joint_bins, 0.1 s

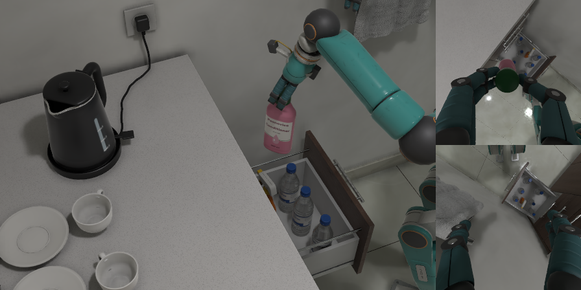R joints 156 46 -82 82 127 -104 -16, 440 -6 936, 0 0 -100, 0 100 0, 126, tips 0 -75 146, 12 74 147, -12 74 147. L joints 57 124 -3 100 -61 91 -68, 448 424 905, 31 0 -95, -1 -100 0, 29, tips 0 23 145, 12 -22 146, -12 -24 147. Torso joints 352. Camera 3 1401 1920, 36 -56 -74, -85 -52 -2

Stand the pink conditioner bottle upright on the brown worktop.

128 128 128 128 128 128 128 255 128 128 128 128 128 128 128 128 128 119 131 135 109 130 134 113 28 128 128 128 128 128 128 128 128 128 128
